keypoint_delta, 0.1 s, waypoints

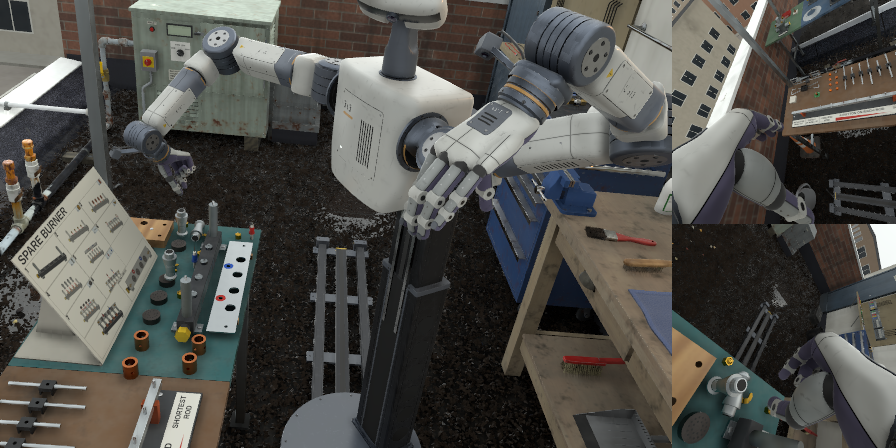R -356 819 1487, 37 93 -3, 9 0 100, 13, tips 15 27 124, 15 66 125, 6 43 74, -10 40 66, -21 39 59. L 171 337 614, 0 100 0, 87 0 49, 96, tips 15 12 123, 21 -106 124, 4 -106 125, -13 -107 122, -28 -104 102. Base. Camera 1832, 5 52 86, 99 -10 0

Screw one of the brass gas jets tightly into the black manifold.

R494535543498498492506498482t500500500i499500500m500500500r500500500l500500500 L500500500 B500500500
